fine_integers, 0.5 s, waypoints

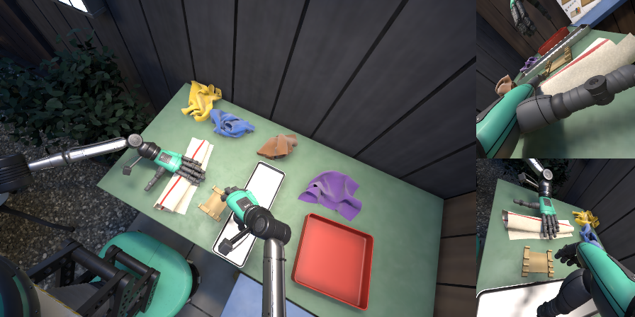R 437 -320 891, -8 5 -100, 57 82 0, 88, tips 15 -5 124, 21 98 125, 4 98 125, -13 99 122, -28 99 105. L 502 -63 733, 4 -33 -94, -9 94 -33, 96, tips 122 -3 33, 27 -143 97, 4 -154 102, -17 -145 97, -40 -124 84. Base. Camera 308 -365 1560, 41 15 -90, 45 -89 5
43721,-32033,89074,-9106,-29121,-371,8845,1490,-518,12424,2137,9832,12536,377,9822,12539,-1262,9893,12194,-2803,9874,10528,50233,-6250,73329,-1477,30741,-5236,9600,12229,-323,3299,2686,-14331,9672,440,-15381,10177,-1737,-14540,9687,-3960,-12371,8395,0,0,0

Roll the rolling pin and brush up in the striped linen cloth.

43761,-32041,89039,-9103,-29114,-373,8793,1496,-510,12426,2114,9778,12531,379,9838,12539,-1261,9909,12191,-2792,9872,10575,50568,-8787,72794,-1483,30774,-5297,9600,12226,-311,3309,2691,-14317,9688,445,-15366,10194,-1738,-14527,9704,-3999,-12230,8557,-2,0,3
